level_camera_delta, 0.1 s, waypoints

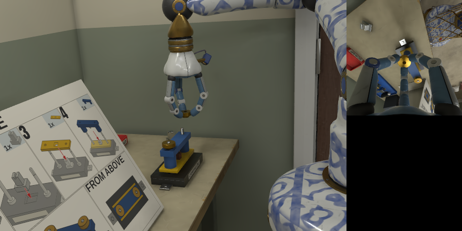R 9 277 964, 0 100 0, 26 0 -97, 24, tips 0 -20 146, 17 10 146, -17 10 145. Base. Camera 408, -2 29 96, 100 7 0

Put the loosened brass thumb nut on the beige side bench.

R509515523500547500486t500515493i481488488m520490489 B499500500
